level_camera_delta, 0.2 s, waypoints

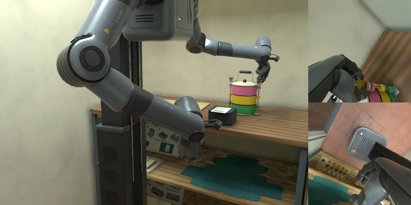R 157 358 879, 46 36 81, -38 91 -18, 35, tips 17 21 124, 26 72 125, 6 73 124, -15 73 121. L 594 200 1488, -22 96 18, -66 -1 -75, 23, tips 17 -28 123, 25 -68 125, 6 -67 125, -13 -41 58. Base. Camera 1244, 0 21 98, 100 1 0

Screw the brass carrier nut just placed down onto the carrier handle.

R500500500500500500499t500501500i500500500m500499500r500500500 L501498501501452501503t500502500i500499500m500499500r500500501 B500500500
